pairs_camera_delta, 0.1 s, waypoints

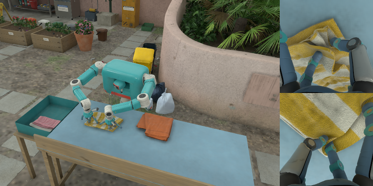R -447 248 1907, -1 76 65, -30 61 -73, 0, tips 0 -4 124, 75 0 121, 0 3 127, -75 0 122. L -252 290 1862, -2 69 72, -19 70 -68, 24, tips 0 18 123, 94 0 111, 0 -20 123, -94 0 111. Base. Camera 2095, 5 -84 -54

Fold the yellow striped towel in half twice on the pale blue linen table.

R: position x=+0 y=+0 z=-1 rotation rx=-0.5 ry=-0.1 rz=+0.0 thumb thumb_x=+0 thumb_y=+27 thumb_z=-20 index index_x=+0 index_y=+0 index_z=+0 middle middle_x=+0 middle_y=-41 middle_z=-33 ring ring_x=+0 ring_y=+0 ring_z=+0 | L: position x=+1 y=-4 z=+4 rotation rx=+5.1 ry=+0.7 rz=-0.5 grip=-13 thumb thumb_x=+0 thumb_y=-7 thumb_z=+0 index index_x=+2 index_y=+0 index_z=-2 middle middle_x=+0 middle_y=+7 middle_z=+0 ring ring_x=-2 ring_y=+0 ring_z=-2 | base forward=+0 left=+0 turn_left=+0.0
